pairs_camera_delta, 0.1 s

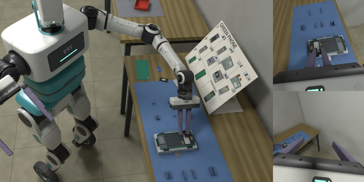R -300 122 758, 65 75 7, -69 63 -37, 128. L 221 189 1256, 2 97 26, -98 7 -18, 22. Base. Camera 1102, 9 -65 -75

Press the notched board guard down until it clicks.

L: position x=+2 y=+3 z=-2 | base forward=+0 left=+0 turn_left=+0.0
